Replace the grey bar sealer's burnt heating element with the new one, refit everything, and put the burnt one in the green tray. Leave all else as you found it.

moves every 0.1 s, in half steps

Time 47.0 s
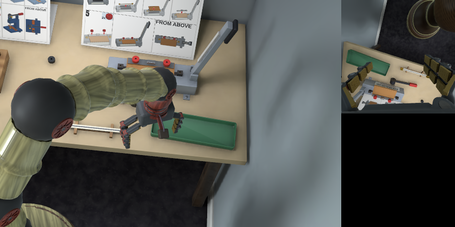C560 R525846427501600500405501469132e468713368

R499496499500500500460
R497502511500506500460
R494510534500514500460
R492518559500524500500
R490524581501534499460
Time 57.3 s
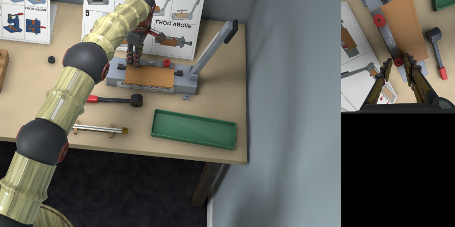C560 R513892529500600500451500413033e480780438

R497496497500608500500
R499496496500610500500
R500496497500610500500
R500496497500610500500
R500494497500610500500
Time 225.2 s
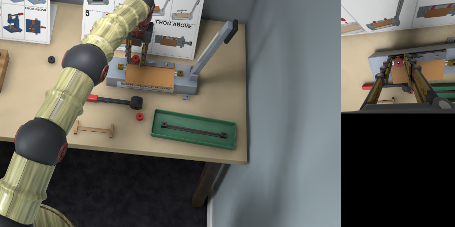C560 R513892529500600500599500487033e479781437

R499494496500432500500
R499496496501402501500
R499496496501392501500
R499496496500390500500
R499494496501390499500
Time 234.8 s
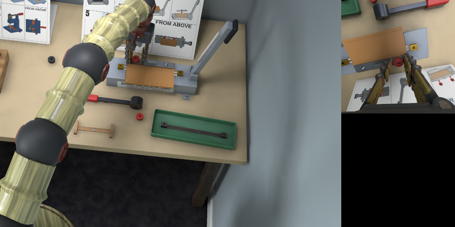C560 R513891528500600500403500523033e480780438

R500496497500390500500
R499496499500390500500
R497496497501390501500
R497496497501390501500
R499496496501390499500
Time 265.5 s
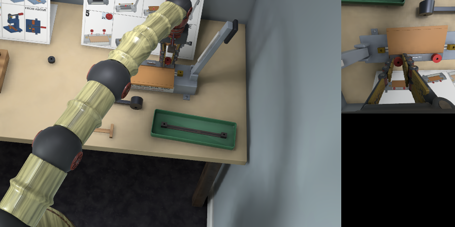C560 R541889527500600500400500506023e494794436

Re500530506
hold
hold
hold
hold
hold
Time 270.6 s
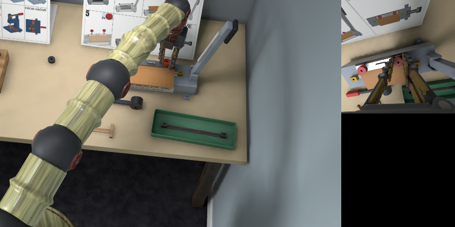C560 R541891527500600500596500474024e494794436

hold
hold
hold
R499494496500474500500
R499494496501430499500
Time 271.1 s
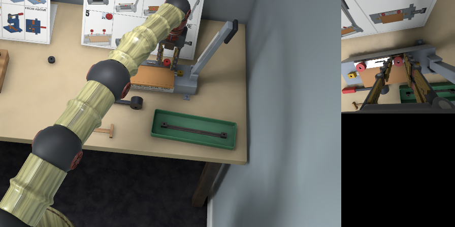C560 R541891527500600500599500489033e494795436

R497496494503400500500
R497494494501392501500
R500494494500390500500
R500496494501390499500
R499496496501390499500
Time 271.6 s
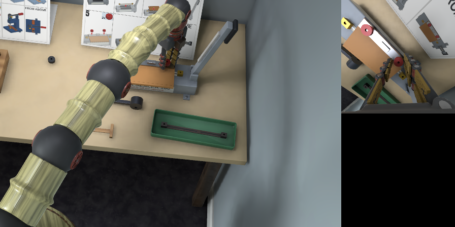C560 R541891527500600500569500572033e494794436

R499494496500390500500
R499494496500390500500
R499496496501390501500
R499494496501390501500
R499494496501392499500
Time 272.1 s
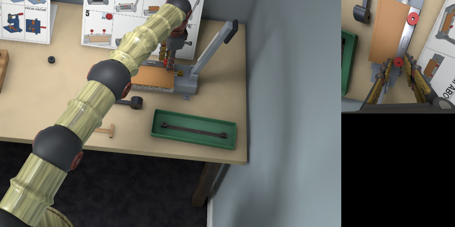C560 R541891527500600500462500593033e494794436

R499496496501392499500
R497496497500390500500
R499496496500390500500
R499496496501390499500
R497494497503390500500
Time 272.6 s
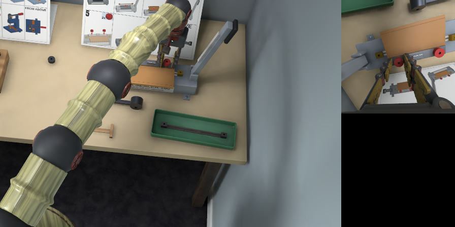C560 R541891527500600500401500515033e494794436

R497494497501390501500
R497496494500390500500
R496496496501390499500
R496492499501390499500
R496494496501390499500
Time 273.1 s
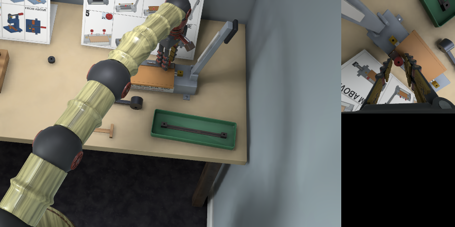C560 R541891527500600500438500422033e494795436

R497496494500390500500
R497494494501392501500
R497496494501392501500
R497494494503390500500
R496494496501390499500
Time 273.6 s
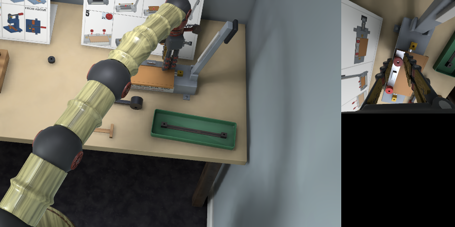C560 R541891527500600500526500403033e494794436

R496494496501390499500
R497498494500414500500
R497496494500460500500
hold
R499494496
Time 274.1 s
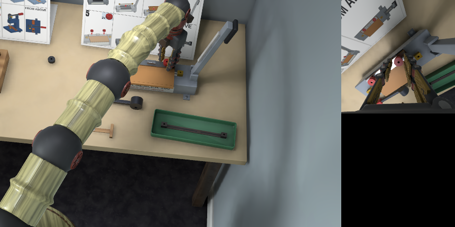C560 R540891527500600500576500435033e494794437

R499496496501500501484
Re499534501
Re500532500
R497494494
hold
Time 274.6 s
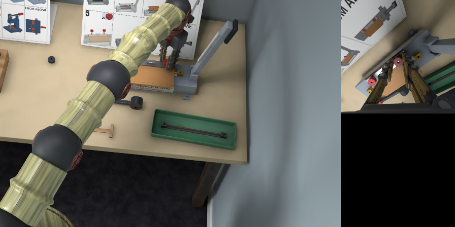C560 R541891527499600500576501435024e494795436

hold
hold
R497494494500500500492
R497494494500524500500
R497494494499568499500
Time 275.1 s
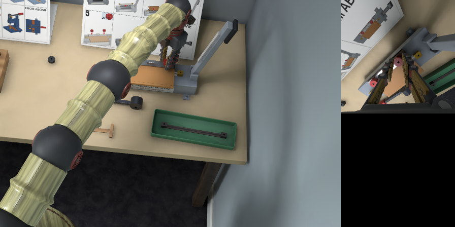C560 R541891527500600500566501424023e494795436

R499494496499600499500
R499494496499610499500
R499494496499610499500
R499494496499610499500
R499494496499610501500
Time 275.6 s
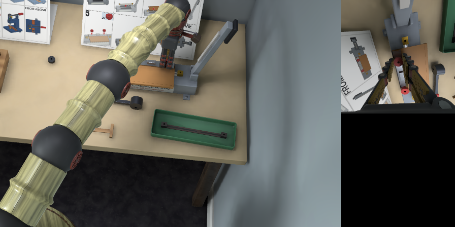C560 R541891527500600501469501405023e494794436

R499494496499610501500
R500494494499610501500
R500494494497610500500
R500494494497610500500
R499494493499610501500
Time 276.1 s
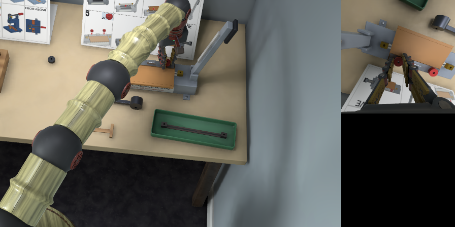C560 R541891527500600500402500479023e494795436

R499494493500610500500
R499494493500610500500
R499494493500610500500
R499494493500610500500
R499494493500608500500
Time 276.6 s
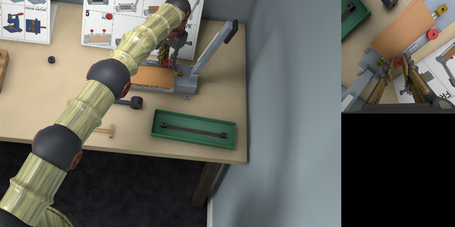C560 R541891527500600500432500574023e494794436

R499494493499610501500
R497494494499610501500
R497494494500610500500
R497494494500610500500
R497494494500610500500
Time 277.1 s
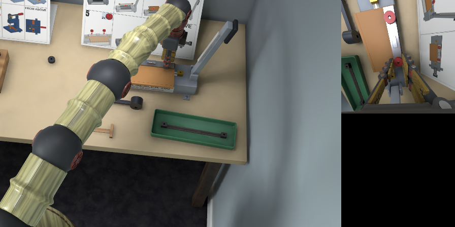C560 R541891527500600501529499596023e494794436

R497494494499610499500
R497494494497610500500
R497494494499610501500
R497494494499610501500
R497494494499610501500
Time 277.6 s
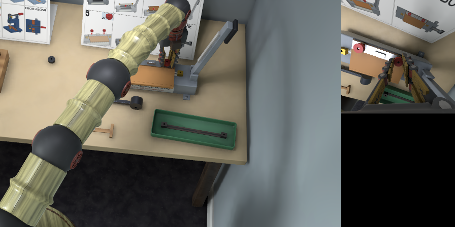C560 R541891527500600501597500523023e494793436

R497494494499610501500
R497494494499584501500
R497494494499540501500
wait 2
R497494494500500500510
hold
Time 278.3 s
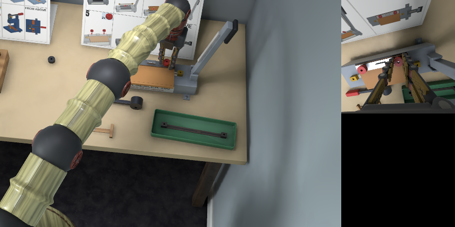C560 R540891527500600500597500474023e494793436

hold
hold
hold
hold
R496498496500492500500
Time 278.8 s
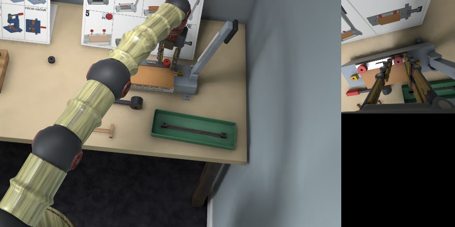C560 R541891527500600500597500474033e494793436

R497498494500454500500
R497496494500412500500
R500496494501394499500
R500496494503392500500
R499494493501390501500
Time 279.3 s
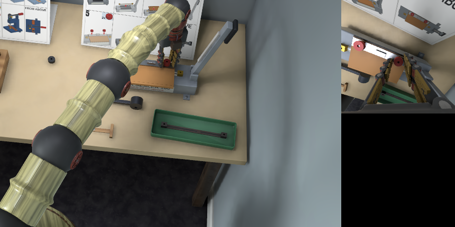C560 R541891527500600500588500547033e494793436

R499494496500390500500
R499494496501390499500
R499496496500390500500
R499496496500390500500
R499496496501390501500
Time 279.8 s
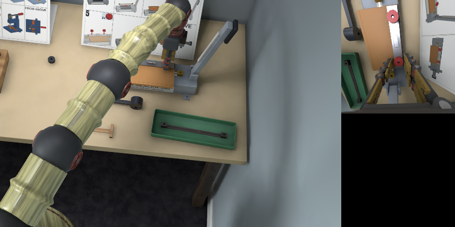C560 R541891527500600500513500599033e494794436

R499496496503392500500
R499494496501392499500
R499494496500390500500
R497496497500390500500
R499498496501390499500
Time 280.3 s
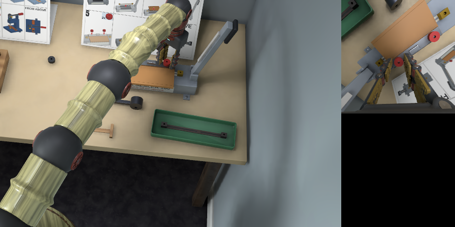C560 R541891527500600500416500554033e494795436

R497494497503390500500
R497492497501390501500
R499496496500390500500
R497496497501390499500
R496494496501392499500
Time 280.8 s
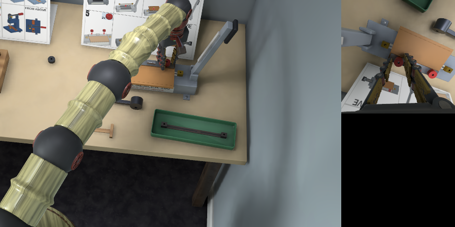C560 R541891527500600500407500463033e494795437

R496494496501392499500
R496494496503390500500
R496496496501390501500
R499496496500390500500
R497498494501390499500
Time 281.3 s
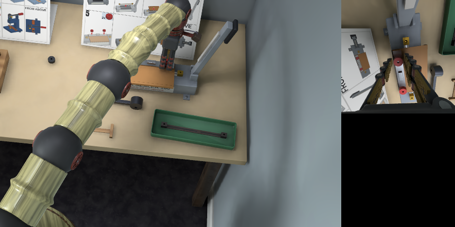C560 R541891527500600500495500400033e494795437

R496494496503390500500
R497494494500390500500
R499496493500398500500
R497496494501438501500
R499494496503478500500
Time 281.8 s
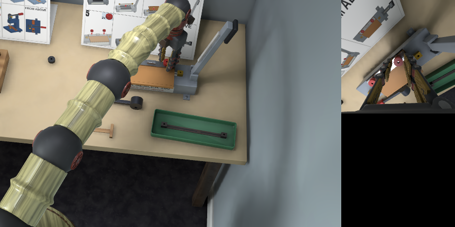C560 R540891527500600500573500432033e494794436

Re499534504
R497496494500502500484
hold
hold
hold
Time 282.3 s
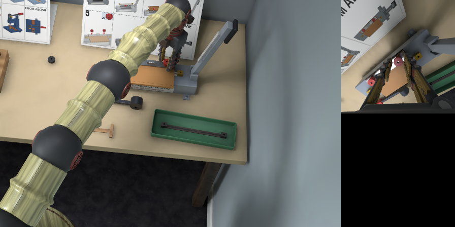C560 R540891527500600500575500434033e494795436

hold
hold
R496494496
hold
R496494496500500500492
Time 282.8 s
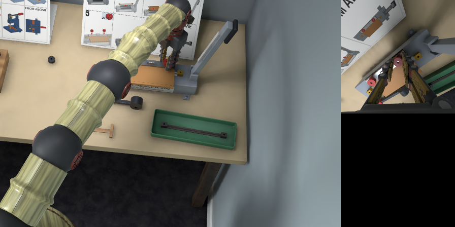C560 R541891527500600500575500434023e494794436

hold
R496494496500506500500
R497494497500546500500
R497494497500588500500
R497494497499606499500
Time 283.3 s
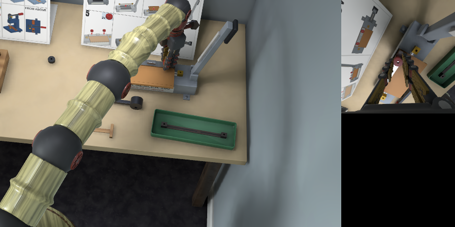C560 R541891527500600500540500408023e494794436

R497494497499610499500
R497494497500612500500
R500494497500612500500
R500494497499610501500
R500494497499610501500
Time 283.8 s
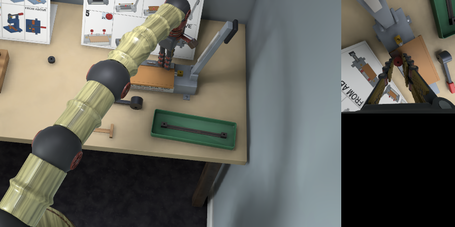C560 R541891527500600501441501419023e494794436

R501494496499610501500
R500494494499610501500
R500494494499610501500
R500494494499610501500
R500494494499610501500
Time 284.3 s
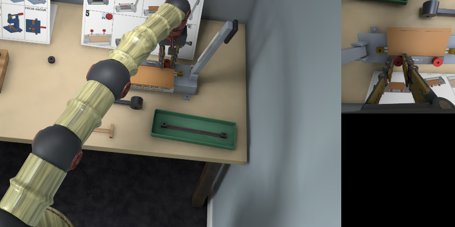C560 R541891527500600500400500510023e494794436

R499494493499610501500
R500494492500610500500
R500494492500610500500
R499494493499610501500
R497494492499610501500
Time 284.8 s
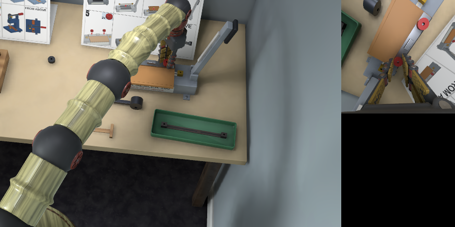C560 R541891527500600500458500591023e494794436

R497494492500610500500
R497494492500610500500
R497494492499610501500
R496494493499610501500
R496494493497610500500
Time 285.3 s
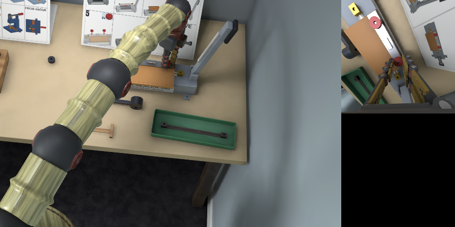C560 R541891527500600501557499582023e494793436

R496494493497610500500
R494494494499610501500
R494494494499610501500
R496494496499610501500
R496494496499602501500
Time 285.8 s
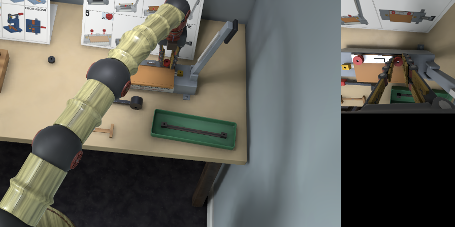C560 R541891527501600501600499502023e494793436

R496494496499564501500
hold
hold
hold
R496494496501500501510
Re501540504
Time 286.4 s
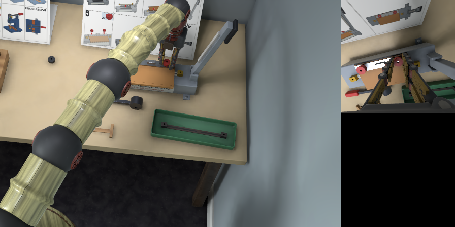C560 R541891527501600500597500474023e494793436

hold
hold
hold
hold
R499496493500476500500
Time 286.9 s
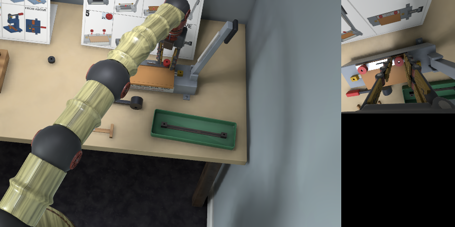C560 R540891527500600501597500474033e494794436

R499496493500432500500
R499496493500400500500
R500496494500390500500
R499494496501390499500
R499496496503390500500
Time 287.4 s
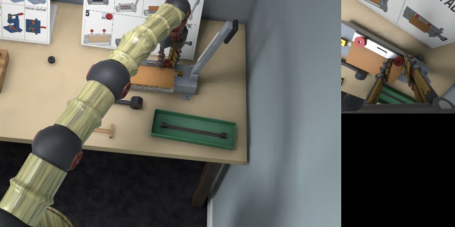C560 R541891527500600500583500556033e494794436

R497496494501390501500
R500496494500390500500
R500494494501390499500
R499494496501390499500
R499494496500392500500
